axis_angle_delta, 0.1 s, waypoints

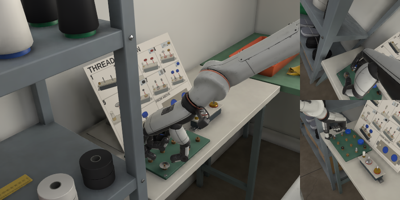R 475 275 36, 0 0 -100, 86 50 0, 22, tips 24 36 155, 24 97 156, 9 61 105, -14 57 94, -30 55 84. Base. Camera -41 831 656, 62 -62 -48, -72 -69 -5

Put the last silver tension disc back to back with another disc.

position: -0.2 0.0 -1.7; rotation: -0.76 -0.13 -0.64 0.1; gripper: 2.2; thumb: 0.0 -0.1 0.0; index: 0.1 0.0 0.0; middle: 0.0 0.0 0.0; ring: 0.0 0.0 -0.1; little: 0.0 0.0 0.0
base: 0.0 0.0 0.0
